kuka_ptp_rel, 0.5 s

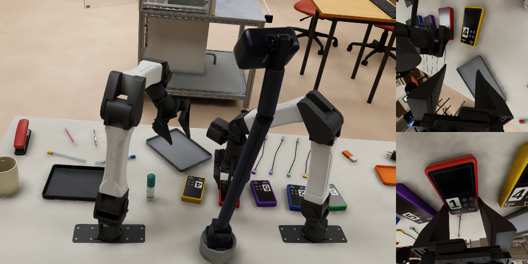R joints 51 8 119 47 102 58, 244 -70 18, 24 -5 -97, 13 99 -2, 65. L joints 20 14 89 71 56 5, 325 101 149, -10 -56 -82, 25 78 -57, 66. Camera -826 225 967, 82 -13 -56, -9 -99 10

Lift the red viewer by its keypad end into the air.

R: PTP_REL {A1 -1.56, A2 -12.73, A3 0.28, A4 2.43, A5 -3.21, A6 -1.92}
R: GRIP(59.8)
L: PTP_REL {A1 3.86, A2 2.39, A3 -2.13, A4 -4.17, A5 -5.24, A6 3.47}
L: GRIP(24.3)
